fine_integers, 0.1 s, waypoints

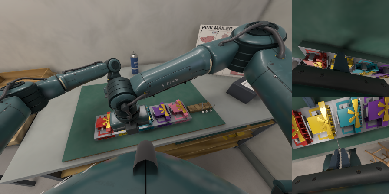R 305 42 928, 8 -6 -99, 23 -97 8, 8. L 445 124 878, -50 -13 -86, 23 -97 1, 0. Base. Head 0 46. Camera 110 0 1309, 70 0 -72, 0 -100 0
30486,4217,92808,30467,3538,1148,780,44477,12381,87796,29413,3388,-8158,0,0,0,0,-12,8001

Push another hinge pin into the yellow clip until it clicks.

29490,7219,91808,30581,3530,1121,0,44277,12382,86996,29415,3390,-8162,0,-2,6,1,168,8021
